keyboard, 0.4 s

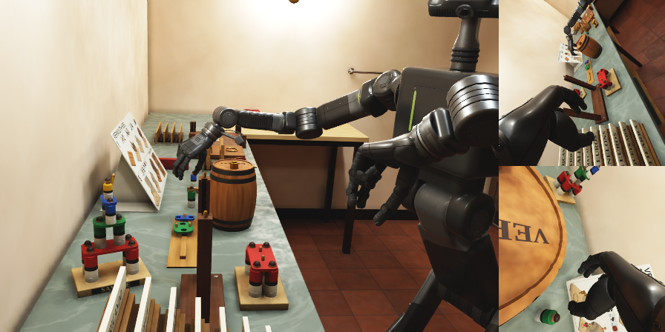R -178 461 1448, -28 94 19, -66 -4 -75, 54, tips 15 12 124, 24 81 125, 6 81 125, -10 40 66, -21 39 60. L 203 259 684, -36 93 -3, 37 11 -92, 42, tips 15 -18 125, 24 -75 125, 6 -76 126, -10 -40 66, -21 -40 59. Base. Camera 602, 1 28 96, 100 -5 0

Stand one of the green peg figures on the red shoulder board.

R> d9 f35 w51 k1 q7 j3 L> w1
